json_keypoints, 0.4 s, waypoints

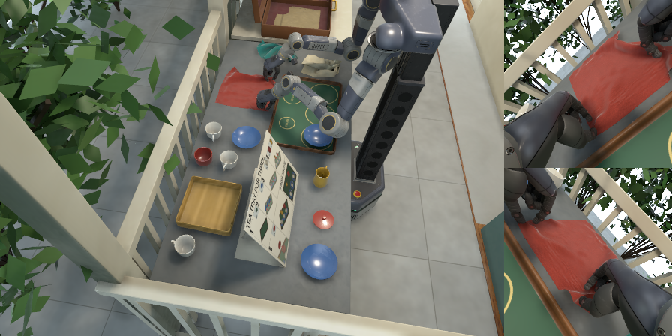R 515 -96 20, 4 1 -100, 94 34 4, 5, tips 15 32 124, 15 61 125, 6 43 74, -10 41 64, -22 39 59. L 515 113 19, 3 -1 -100, -99 17 -3, 5, tips 15 -32 124, 16 -61 126, 6 -44 73, -10 -40 65, -22 -39 59. Base. Camera 371 1348 1270, 10 -56 -82, -99 -17 0
{"right": {"points": [510.3, -96.7, 139.7, 502.7, -99.9, 19.3, 526.4, -91.3, 20.3], "thumb": [15.0, 32.1, 124.3], "index": [15.4, 61.2, 125.2], "middle": [6.2, 43.4, 73.8], "ring": [-9.9, 40.5, 63.9], "little": [-21.5, 39.0, 59.4]}, "left": {"points": [510.7, 113.8, 139.1, 502.2, 114.9, 18.7, 527.1, 110.7, 19.6], "thumb": [15.0, -32.3, 124.4], "index": [15.5, -61.1, 125.8], "middle": [6.2, -43.9, 73.4], "ring": [-9.8, -39.9, 65.1], "little": [-21.6, -39.0, 59.2]}, "base": [0.0, 0.0, 0.000]}

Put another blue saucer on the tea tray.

{"right": {"points": [510.3, -96.8, 139.7, 499.2, -101.2, 19.2, 530.0, -90.0, 20.4], "thumb": [15.0, 27.0, 124.2], "index": [15.3, 66.2, 125.1], "middle": [5.7, 43.0, 74.1], "ring": [-9.9, 40.5, 66.2], "little": [-21.3, 39.2, 59.7]}, "left": {"points": [510.8, 113.8, 139.2, 498.8, 115.5, 18.7, 530.7, 110.0, 19.8], "thumb": [14.9, -27.6, 124.4], "index": [14.6, -66.3, 125.8], "ring": [-9.9, -39.5, 64.6], "little": [-21.0, -38.9, 59.1]}, "base": [0.7, -0.3, 0.000]}
